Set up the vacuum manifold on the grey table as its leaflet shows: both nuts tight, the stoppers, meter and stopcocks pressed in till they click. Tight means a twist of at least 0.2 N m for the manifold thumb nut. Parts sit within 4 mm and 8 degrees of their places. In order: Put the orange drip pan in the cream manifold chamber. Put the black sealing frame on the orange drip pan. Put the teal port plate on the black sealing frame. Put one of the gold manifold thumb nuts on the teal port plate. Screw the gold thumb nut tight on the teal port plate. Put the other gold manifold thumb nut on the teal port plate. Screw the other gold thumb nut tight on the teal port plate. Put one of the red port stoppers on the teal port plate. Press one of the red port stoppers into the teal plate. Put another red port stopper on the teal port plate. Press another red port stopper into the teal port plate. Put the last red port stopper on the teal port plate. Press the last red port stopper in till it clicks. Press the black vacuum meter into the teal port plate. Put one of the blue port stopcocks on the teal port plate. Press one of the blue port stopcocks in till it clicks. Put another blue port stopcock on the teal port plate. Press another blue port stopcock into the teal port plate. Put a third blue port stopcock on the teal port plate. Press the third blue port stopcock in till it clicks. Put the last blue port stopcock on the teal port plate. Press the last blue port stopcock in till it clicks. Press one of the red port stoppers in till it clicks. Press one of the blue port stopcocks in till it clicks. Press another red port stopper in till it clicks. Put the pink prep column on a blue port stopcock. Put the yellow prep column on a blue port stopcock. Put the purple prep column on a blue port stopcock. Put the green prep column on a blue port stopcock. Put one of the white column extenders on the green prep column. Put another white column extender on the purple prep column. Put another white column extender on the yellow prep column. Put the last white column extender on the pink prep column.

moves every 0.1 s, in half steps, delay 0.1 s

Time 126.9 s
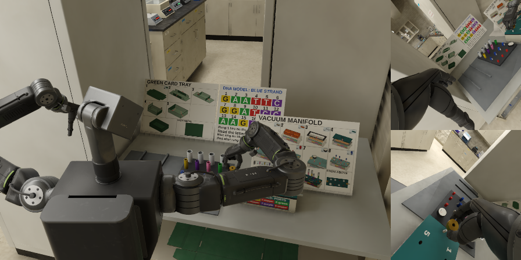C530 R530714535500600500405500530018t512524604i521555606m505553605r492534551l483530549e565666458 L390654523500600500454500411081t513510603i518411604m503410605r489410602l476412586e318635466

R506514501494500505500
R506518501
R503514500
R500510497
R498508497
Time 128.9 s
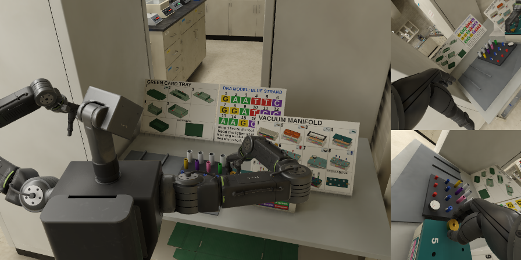C530 R531721535501600499441502581017t511525604i521555606m505554605r492534551l483530549e567666449 L390654523500600500454500411081t513510603i518411604m503410605r489410602l476412586e318635466

R498498497501612502500
R498498497503612500500
R499498498502614499500
R499498498503608498500e492512553
R500496500503576498500
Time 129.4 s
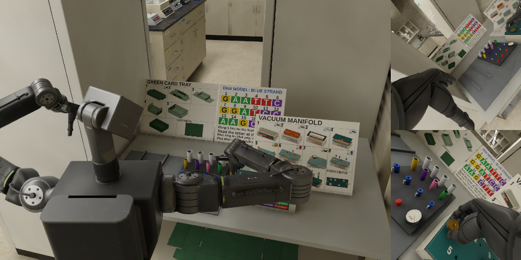C530 R531721535499600499514501599017t511525604i521555606m505554605r492534551l483530549e567666448 L390654523500600500454500411081t513510603i518411604m503410605r489410602l476412586e318635466

hold
hold
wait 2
R499500498t501506499i499497499m500498499
R499502498t499500500i500501500m500501500
R499500498t500499500
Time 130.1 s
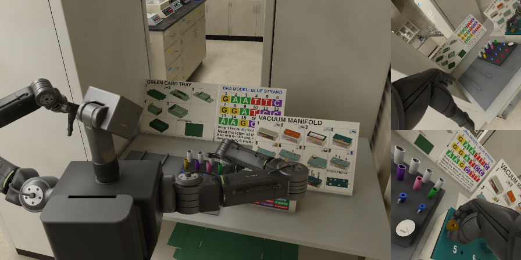C530 R531721535500600501546499589018t511523605i521555606m505554605r492534551l483530549e566667453 L390654523500600500454500411081t513510603i518411604m503410605r489410602l476412586e318635466

R499498498t500499500i500502500m500502500
Rt501498500i500502500m500502500
R499500498500494500500t501497500i500503500m500503500
R500502497500462500500t501494500i500507500m500505500r500500502l500501500
R500502497500426500500t501496500i499505499m500505500
R500500497500400500500r500499502
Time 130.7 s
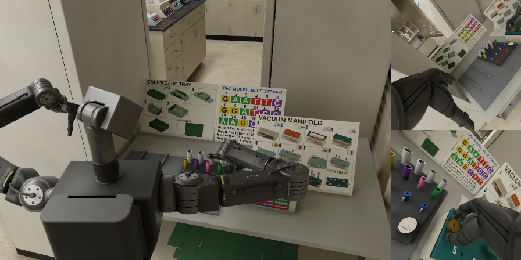C530 R530721535500600500534500594029t512518605i521561606m505559605r492534552l483530549e566667452 L390654524500600500454500411081t513510603i518411604m503410605r489410602l476412586e318635466

R500498497501390502500i500500499r500500502l500501500
R502496499501388502500
R503496500501388502500r500500502l500501500
R502496503504388502500l500501500
R500496503502388503500r500500501
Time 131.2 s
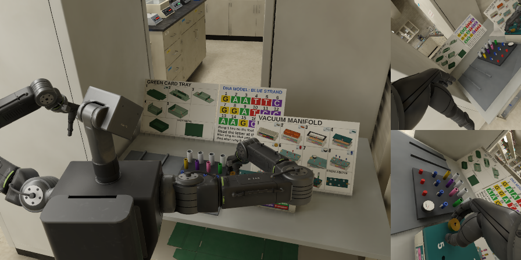C530 R531722535501600498452502588032t512517605i520562605m505562605r492534555l483531549e567665446 L390654523500600500454500411081t513510603i518411604m503410605r489410602l476412586e318635466

R498496501502388503500l500501500e489510560
R497496500502392503500
R497494500502426503500l500501501
R497496500501462502500
hold
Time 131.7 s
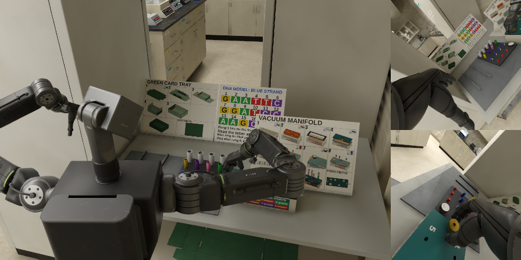C530 R531721535500600501405500532032t512517605i520562605m505562605r492534556l482533550e565667457 L390654524500600500454500411081t513510603i518411604m503410605r489410602l476412586e318635466

hold
hold
R502500513
R505500526
R496498528
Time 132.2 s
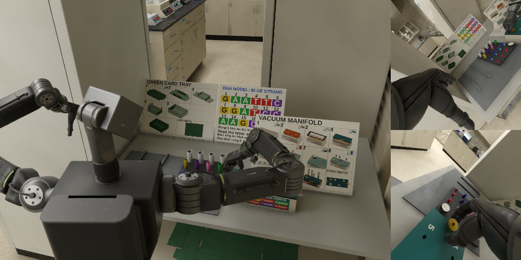C530 R531721537500600500405500530032t512517605i520562605m505562605r492534556l482533550e564667459 L390654523500600500454500411081t513510603i518411604m503410605r489410602l476412586e318635466

R485498516
R479498488
R478498464
R482498449
R487498445t503502500
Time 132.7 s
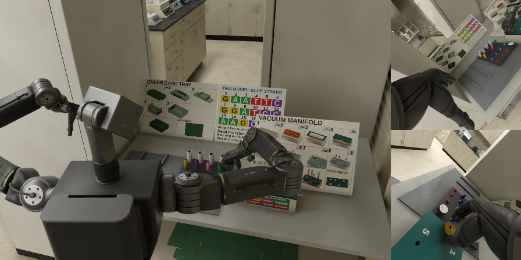C530 R528721536500600501405500530035t508514605i520562605m505562605r492534556l482533550e564668460 L390654524500600500454500411081t513510603i518411604m503410605r489410602l476412586e318635466

R509498454t505505500
R532498472
R538500502t501501500
R531500529
R520500547
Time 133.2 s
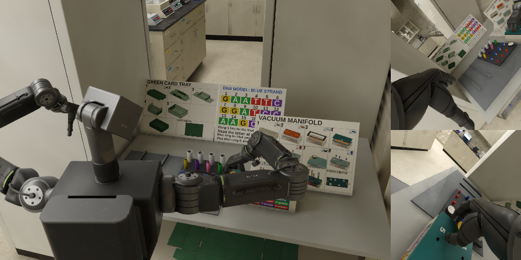C530 R531721530500600501405500530032t513517605i520562605m505562605r492534556l482533550e566667453 L390654523500600500454500411081t513510603i518411604m503410605r489410602l476412586e318635466

R513498552
R492500543i499499500m499493499
R469500525i498495500e491496529
R462498496m500499500e500492503
R469496468i500499500m500501500
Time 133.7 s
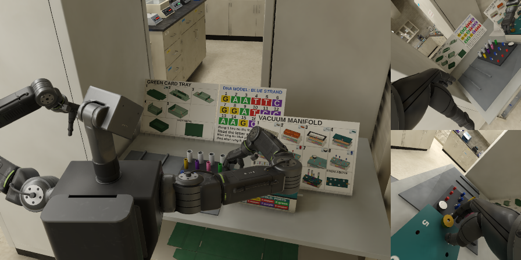C530 R530722539500600500404500530031t513517605i520562605m505561605r492534556l482533550e563668462 L390654524500600500454500411081t513510603i518411604m503410605r489410602l476412586e318635466

R478498449
R485498446
R507498455
R532498472
R538500502
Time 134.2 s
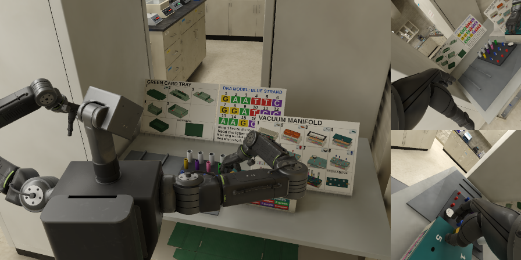C530 R528721530500600501405500530032t513517605i520561605m505562605r492534556l482533550e565666455 L390654523500600500454500411081t513510603i518411604m503410605r489410602l476412586e318635466

R530500528
R520500545
R515500551m499496499
R492500543m499493499
R470498527
